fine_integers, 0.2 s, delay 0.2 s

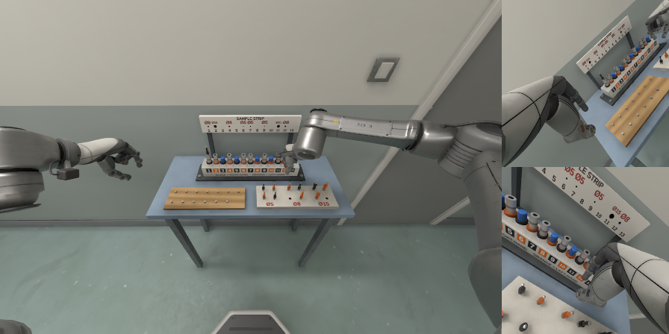R 647 -149 103, 2 1 -100, 100 1 2, 10, tips 16 32 134, 16 70 136, 7 47 80, -11 44 71. L 507 362 230, 19 -7 -98, -92 33 -21, 18, tips 15 -27 134, 17 -75 136, 7 -47 80, -11 -44 71. Base. Head 0 43. Camera 138 1 594, 72 0 -69, 0 -100 0
64684,-14857,10313,22057,22264,323,980,1556,3238,13413,1643,6958,13562,706,4718,8000,-1094,4377,7132,50657,36221,23015,-17387,24569,-2550,1775,1466,-2677,13405,1677,-7451,13577,687,-4693,7984,-1062,-4365,7104,0,0,0,2,7579

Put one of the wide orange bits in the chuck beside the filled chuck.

62270,-24970,9195,22009,22231,207,1116,1556,3138,13413,1635,6996,13558,659,4740,7964,-1096,4375,7142,50670,36176,23036,-17384,24558,-2532,1816,1460,-2651,13402,1662,-7424,13570,683,-4703,8005,-1062,-4386,7082,-1,6,2,-7,7556
